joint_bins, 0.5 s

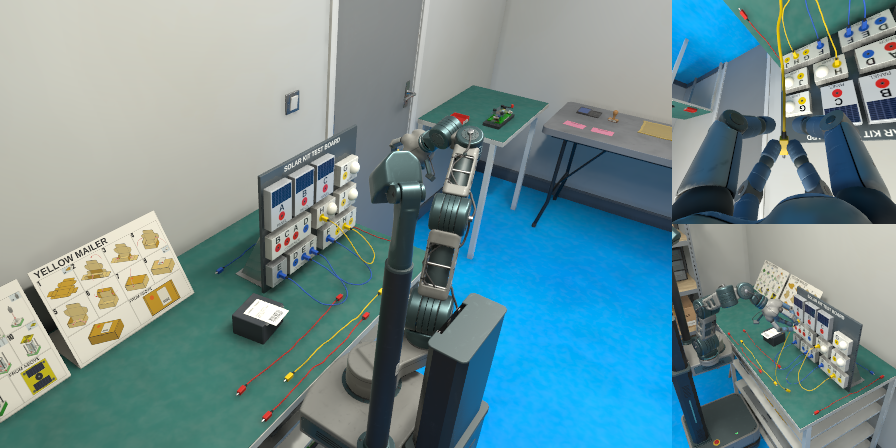R joints 112 -39 11 57 -64 52 -19, 327 -513 456, 69 -36 -63, 72 42 55, 28, tips 0 -28 157, 28 0 158, 0 18 159, -18 0 159. Torso joints 585. Base. Camera -444 914 1214, 49 -69 -53, -80 -60 4

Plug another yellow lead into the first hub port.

119 128 177 121 158 129 80 21 128 128 128 128 128 128 128 128 128 128 128 128 128 128 128 128
